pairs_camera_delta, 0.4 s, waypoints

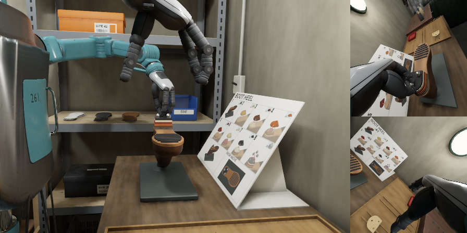R -16 -64 394, -2 99 15, 97 -1 24, 96, tips 15 -12 123, 21 106 124, 4 106 125. L -43 -16 857, -3 99 16, -70 -13 71, 7, tips 15 -34 124, 24 -56 125, 6 -56 125. Base. Camera 314, 2 -99 -15

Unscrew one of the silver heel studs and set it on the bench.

R: position x=+1 y=+0 z=+0 rotation rx=-0.1 ry=+0.0 rz=+0.0 | L: position x=+0 y=+2 z=+1 rotation rx=+0.6 ry=-37.2 rz=-6.0 grip=-7 thumb thumb_x=+2 thumb_y=-11 thumb_z=-3 index index_x=-1 index_y=+5 index_z=-2 middle middle_x=+0 middle_y=+4 middle_z=-2 | base forward=+0 left=+0 turn_left=+0.0
